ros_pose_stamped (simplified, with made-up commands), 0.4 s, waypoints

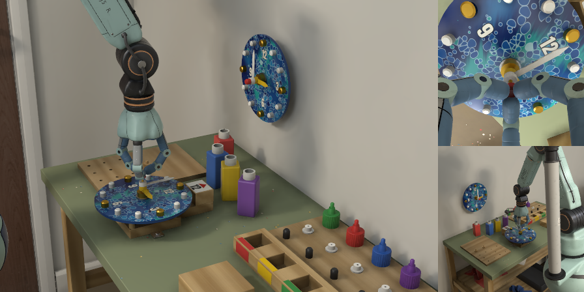R 353 -56 111, 1 0 -100, 48 -88 0, 7, tips 0 -11 133, 10 6 133, -10 6 133. Base. Camera -145 -1325 779, 43 81 -41, 88 -47 1
pose: {position: {x: 0.3533, y: -0.0565, z: 0.1109}, orientation: {x: 0.969, y: 0.248, z: 0.003, w: 0.002}}
gripper: {position: 0.0066}
thumb: {thumb_x: 0.0000, thumb_y: -0.0106, thumb_z: 0.1329}
index: {index_x: 0.0100, index_y: 0.0057, index_z: 0.1329}
middle: {middle_x: -0.0102, middle_y: 0.0059, middle_z: 0.1326}
base: {forward: 0.0000, left: 0.0000, turn_left: 0.000}

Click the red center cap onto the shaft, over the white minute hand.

pose: {position: {x: 0.3537, y: -0.0560, z: 0.1040}, orientation: {x: 0.969, y: 0.246, z: 0.003, w: 0.002}}
gripper: {position: 0.0206}
thumb: {thumb_x: 0.0000, thumb_y: 0.0121, thumb_z: 0.1118}
index: {index_x: -0.0191, index_y: -0.0113, index_z: 0.0970}
middle: {middle_x: 0.0179, middle_y: -0.0112, middle_z: 0.0987}
base: {forward: -0.0005, left: -0.0003, turn_left: 0.000}
